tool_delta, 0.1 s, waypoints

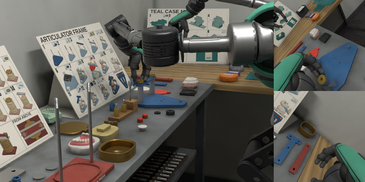R 168 304 1881, 0 100 1, -92 -1 38, 30, tips 15 24 124, 24 69 125, 6 70 125, -10 40 66, -22 39 59. L 5 378 1518, -1 100 -1, -59 -1 -81, 28, tips 14 -26 124, 24 -68 125, 6 -69 126, -10 -41 62, -22 -40 56. Base. Camera 479, 0 27 96, 100 1 0

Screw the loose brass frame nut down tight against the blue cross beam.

R500500500500500499502t500500500i500500500m500501500r500500499l500500500 L501499500501500428499t501501500m500500500r500500503l500500502 B500499500
